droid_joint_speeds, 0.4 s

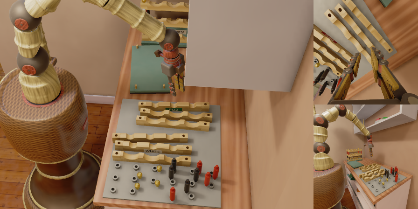R joints -8 6 35 88 2 43 38, 615 91 221, 13 4 -99, 50 86 10, 28. Torso joints 234. Base. Camera 780 -1079 1484, -14 64 -76, 98 21 -1

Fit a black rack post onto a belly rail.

[0.39, 0.18, -0.02, -0.13, 0.02, 0.09, -0.32, 0.79, 0.000, 0.000, 0.000, 0.000]
